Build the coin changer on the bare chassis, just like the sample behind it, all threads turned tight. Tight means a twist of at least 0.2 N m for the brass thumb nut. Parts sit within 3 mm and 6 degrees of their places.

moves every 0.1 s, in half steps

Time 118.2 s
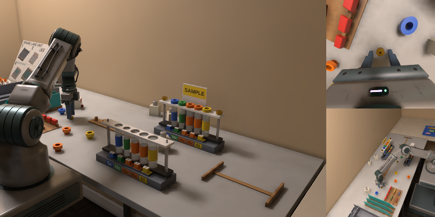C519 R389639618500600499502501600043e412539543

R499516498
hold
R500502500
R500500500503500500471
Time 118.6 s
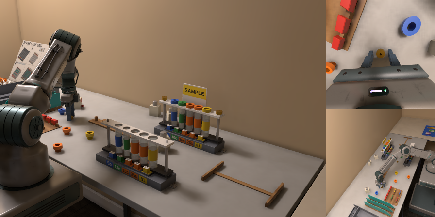C519 R389640618500600500502500600043e412540544

hold
R502498499500500500500
hold
R500500500
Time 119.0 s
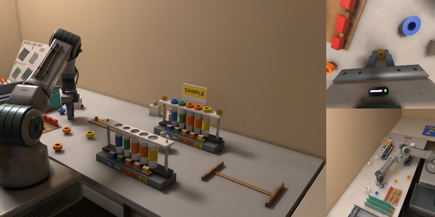C519 R389640618500600500502500600023e412540543

hold
hold
R503480495
R509460485500498500500
R523436462500494500500
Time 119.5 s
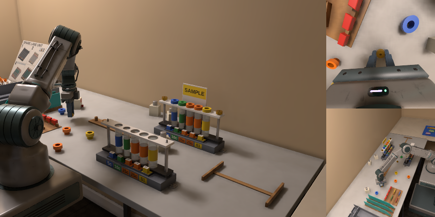C519 R390635615500600500501500600023e413537542

R538420442500490500500
R545412431500488500500
R544412430498488501500
R544414430497488500500
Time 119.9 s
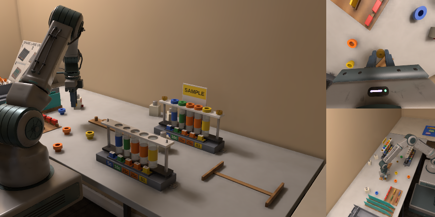C519 R398619603500600501494499600023e419520527

R546414429499488498500
R546416426500488500500
R548418425498488501500
R551426422498486501500
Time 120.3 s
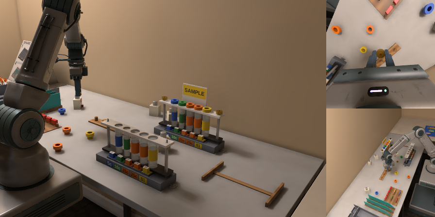C519 R410599585500600500483500599023e422505508

R554434417499486498500
R558452409499486498500
R560472405500484500500
R563492402498482501500
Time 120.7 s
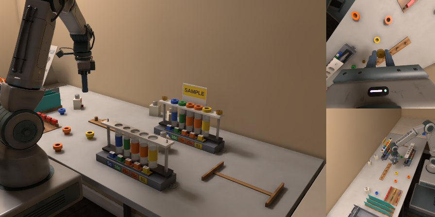C519 R422590566500600501472499596023e419495488

R565504401497484500500
R565512401499484498500
R564516400499484498500
R564518400500484500500
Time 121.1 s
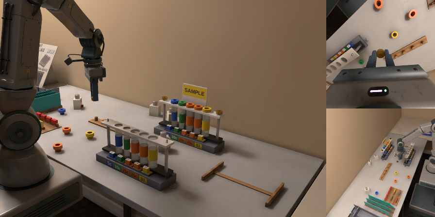C519 R436593544500600500461500592023e410491474

R563518402500482500500
R563518402499482498500
R559518406497484500500
R541520435497490500500
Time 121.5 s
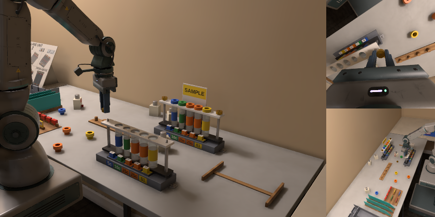C519 R449597524500600500450500587023e404489468

R521520468500494500500
R507514492
hold
hold
hold
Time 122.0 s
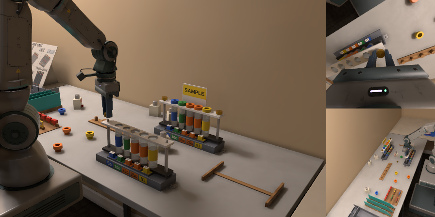C519 R451599522500600500449500586023e405489467

R500502500
R500506500
R500508500
R500508500
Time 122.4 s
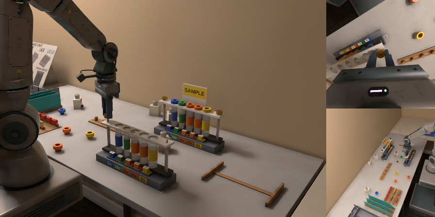C519 R451601522500600500449500586023e405490468

R500506500
R500506500
R500506500
R500506500
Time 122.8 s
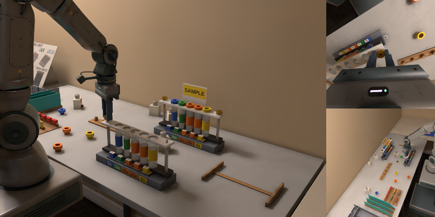C519 R451602522500600500449500586023e406490468

R500504500
R500502500
R500500500
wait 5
R500500500500544500500
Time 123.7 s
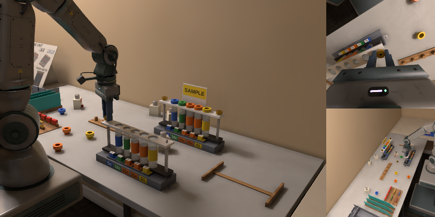C519 R451602522500600500449500586023e407490468

R500500500500590500500
R500500500500608500500
R500500500500608500500
R500500500500608500500
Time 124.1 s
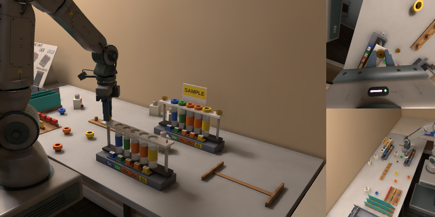C519 R451602522500600500519500598023e407490468

R500500500500608500500
R500500500500608500500
R500500500500610500500
R500500500500610500500
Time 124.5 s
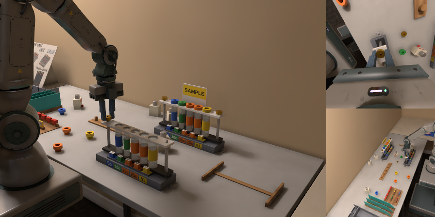C519 R451603522500600500584500554023e407490468

R500500500500604500500
R500500500500578500500
R500500500500552500500
R500500500500538500500
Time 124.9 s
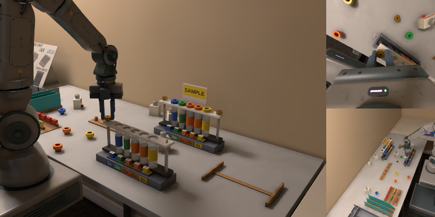C519 R451603522500600500600500501023e407490468

R500500500500536500500
R500500500500536500500
R500500500500540500500
R500500500500566500500
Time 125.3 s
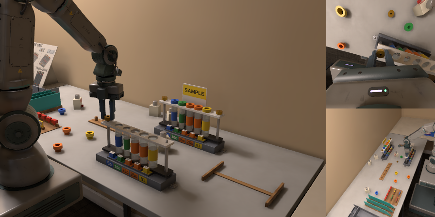C519 R451603522501600500595500470023e407490469

R500500500500594500500
R500500500500606500500
R500500500500602500500
R500500500500578500500
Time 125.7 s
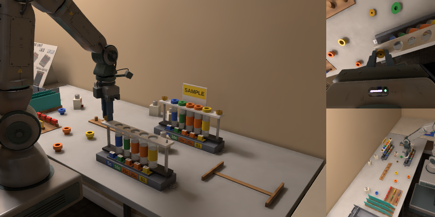C519 R451603522501600500551500414023e407490469

R500500500500552500500
R500500500500538500500
R500500500500536500500
R500500500500536500500
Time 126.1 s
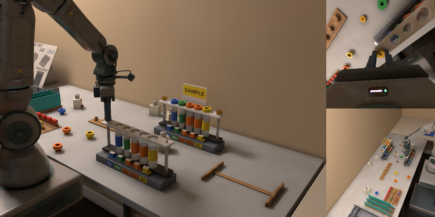C519 R451603522500600500523500403023e407490469

R500500500500540500500
R500500500500566500500
R500500500500594500500
R500500500500606500500
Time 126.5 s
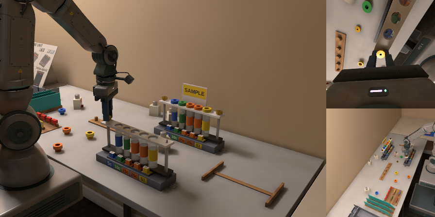C519 R451603522500600500471500404023e407490469

R500500500500608500500
R500500500500608500500
R500500500500608500500
R500500500500608500500
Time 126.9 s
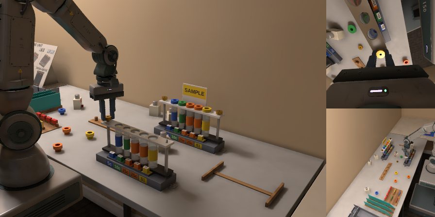C519 R451603522500600500411500455023e407490469

R500500500500608500500
R500500500499608498500
R500500500499594498510
R500500500500520500500
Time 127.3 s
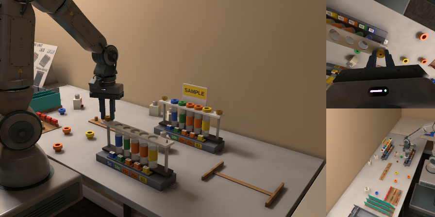C519 R451603522500600499404500529033e407490469

R500500500500438500500
R500500500500398500500
R500500500500390500500
R500500500500390500500
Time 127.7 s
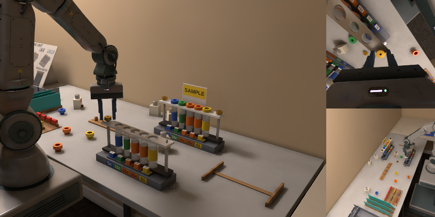C519 R451603522500600500405500469033e407490469

R500500500500390500500
R500500500500388500500
R500500500500388500500
R500500500498390501500
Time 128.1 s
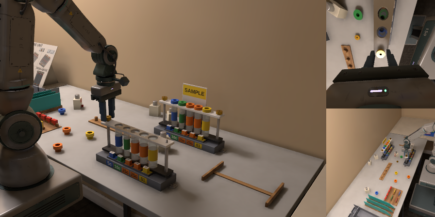C519 R451603522501600500458500409033e406490469

R500500500498390501500
R502500499501390502500
R502500499501390502500
R499500498500390500500
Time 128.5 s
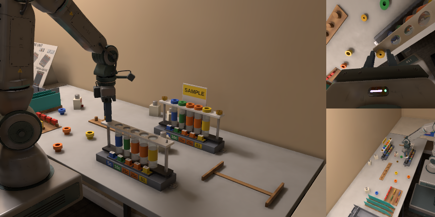C519 R451603522500600500538500408033e407490469

R498500501500390500500
R500498500500390500500
R500500500500390500500
R500500500500390500500
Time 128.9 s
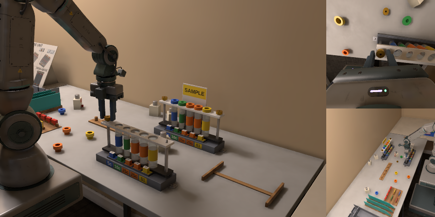C519 R451603522500600500594500465033e407490469

R500500500500390500500
R500500500500390500500
R500500500500390500500
R500500500500390500500
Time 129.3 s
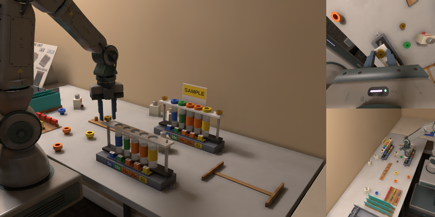C519 R451603522500600500594500535033e407490469

R500500500500390500500
R500500500500390500500
R500500500500390500500
R502500499500390500500
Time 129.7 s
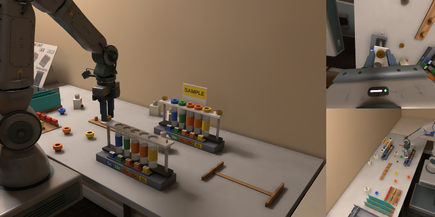C519 R451603522500600500528500596033e407490469

R502500499500390500500
R500498500500390500500
R500498500500396500500
R500500500500434500500
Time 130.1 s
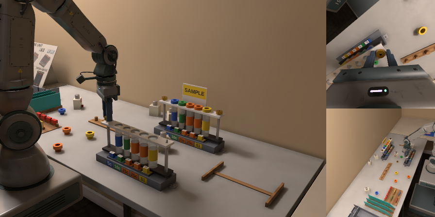C519 R451603522500600499450501587033e407490469

hold
hold
hold
R500500500500546500480
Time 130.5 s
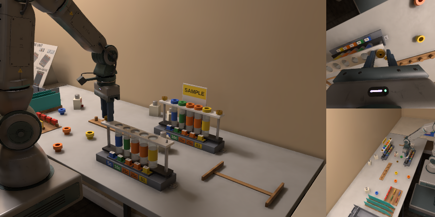C519 R451603522500600499442501581033e407490469

R500500500500590500500
R500500500502608499500
R500500500502610499500
R500500500500612500500
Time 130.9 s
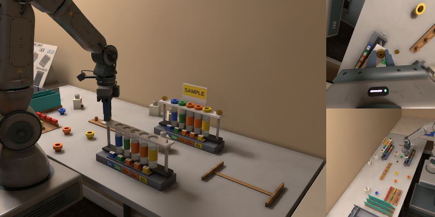C519 R451603522501600500511500599023e407490469

R500500500500606500500
R500500500500580500500
R500500500500552500500
R500500500500540500500
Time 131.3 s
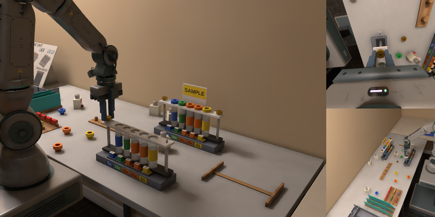C519 R451603522500600500566500575023e407490469

R500500500500536500500
R500500500500536500500
R500500500500540500500
R500500500500566500500
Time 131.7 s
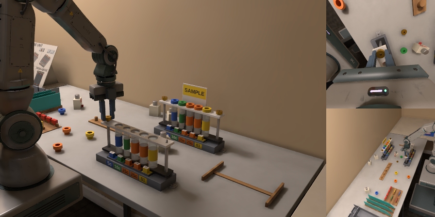C519 R451603522500600500585500553023e407490469

R500500500500594500500
R500500500500608500500
R500500500500610500500
R499500498500610500500
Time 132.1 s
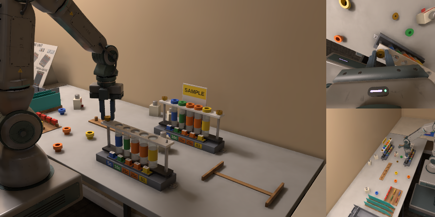C519 R451603522500600500598500481023e407490469

R499500498500606500500
R499500498500580500500
R499500498500552500500
R499500498500540500500
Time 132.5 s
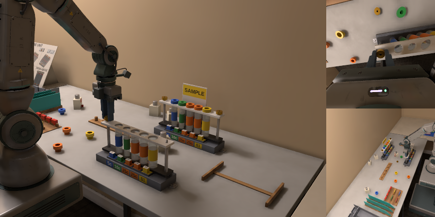C519 R451603522500600500570500429023e407490469

R499500498500536500500
R499500498500536500500
R499500498500542500500
R499500498500566500500
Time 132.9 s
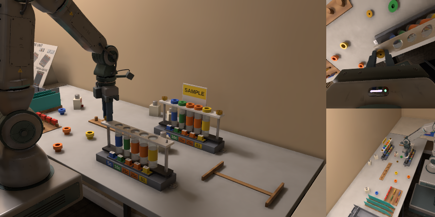C519 R451603522500600500546500411023e407490469

R499500498500588500500
R499500498500576500500
R500500500500552500500
R500500500500540500500
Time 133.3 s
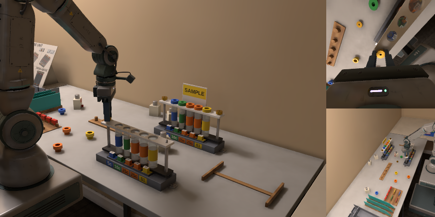C519 R451603522500600500495500400023e407490469

R500500500500538500500
R500500500500536500500
R500500500500540500500
R500500500500566500500
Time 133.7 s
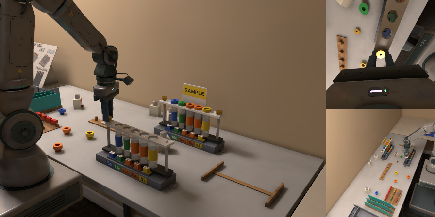C519 R451603522500600500467500406023e407490469

R500500500500594500500
R500500500500608500500
R500500500500606500500
R500500500500580500500
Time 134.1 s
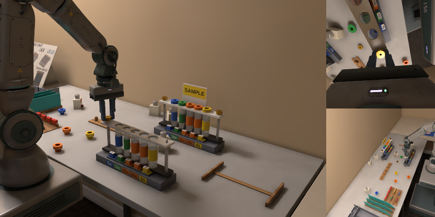C519 R451603522500600500412500453023e406490469

R500500500500552500500
R500500500500538500500
R500500500500536500500
R500500500500536500500
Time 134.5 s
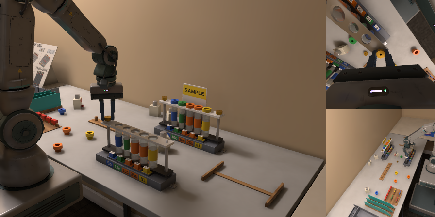C519 R451603522500600500401500485023e406490469

R500500500500542500500
R500500500500566500500
R500500500500578500510
R500500500500516500500
